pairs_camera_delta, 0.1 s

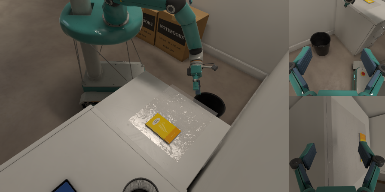R 270 -22 958, -3 98 -21, -37 -20 -91, 85. L 266 -628 1258, 14 95 -28, -97 8 -21, 96. Camera 1337, 5 -65 -76

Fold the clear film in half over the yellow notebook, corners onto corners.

R: position x=-9 y=+19 z=+8 rotation rx=-2.9 ry=-1.8 rz=+2.8 | L: position x=+0 y=+0 z=+0 rotation rx=+0.0 ry=+0.1 rz=+0.0
